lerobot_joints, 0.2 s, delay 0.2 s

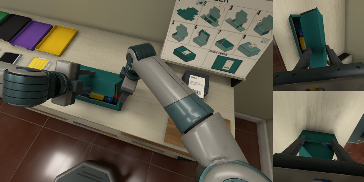R joints 110 31 -111 82 120 -72 -47, 689 -149 89, 0 26 -97, -100 -1 0, 101. L joints 103 15 -85 106 70 -95 0, 648 -16 177, 57 0 -82, 82 1 57, 56. Torso joints 538. Base. Camera 446 -273 629, 42 12 -90, 29 -96 0
{"right_j1.pos": 110.2, "right_j2.pos": 31.2, "right_j3.pos": -111.4, "right_j4.pos": 81.8, "right_j5.pos": 119.5, "right_j6.pos": -71.9, "right_j7.pos": -46.8, "right_grip.pos": 79, "left_j1.pos": 103.4, "left_j2.pos": 14.9, "left_j3.pos": -84.7, "left_j4.pos": 105.9, "left_j5.pos": 70.0, "left_j6.pos": -95.4, "left_j7.pos": -0.3, "left_grip.pos": 44, "t1.pos": 538.3, "forward.pos": 0.0, "left.pos": 0.0, "turn_left.pos": 0.0}

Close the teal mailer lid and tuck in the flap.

{"right_j1.pos": 109.8, "right_j2.pos": 30.9, "right_j3.pos": -112.1, "right_j4.pos": 82.3, "right_j5.pos": 118.6, "right_j6.pos": -71.3, "right_j7.pos": -46.6, "right_grip.pos": 79, "left_j1.pos": 100.8, "left_j2.pos": 15.2, "left_j3.pos": -87.6, "left_j4.pos": 109.1, "left_j5.pos": 66.7, "left_j6.pos": -93.9, "left_j7.pos": 3.3, "left_grip.pos": 44, "t1.pos": 536.8, "forward.pos": 0.0, "left.pos": -0.1, "turn_left.pos": 0.0}
